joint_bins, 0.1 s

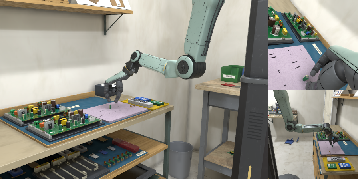R joints 22 6 92 27 -67 -43, 594 -102 73, 5 2 -100, 95 29 6, 7, tips 20 37 149, 21 75 150, 8 52 89, -13 48 79. Torso joints 825. Base. Camera -158 1022 418, 47 -86 -21, -87 -49 1

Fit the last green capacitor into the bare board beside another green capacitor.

128 128 127 128 129 128 21 128 128 128 128 128 128 128 128 128 128 128 128 128 128 128 128
